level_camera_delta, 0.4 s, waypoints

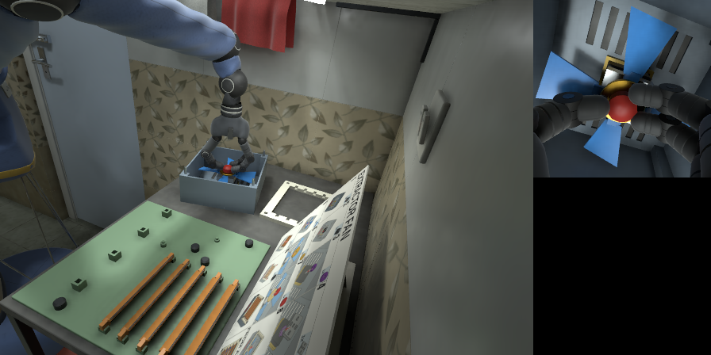R -73 450 808, -1 100 0, 99 1 12, 18, tips 0 -23 158, 15 15 159, -15 20 160. Base. Camera 521, 6 50 86, 99 -11 0

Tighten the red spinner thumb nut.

R501501498499506500485t500508496i500496497m500490496 B500500500
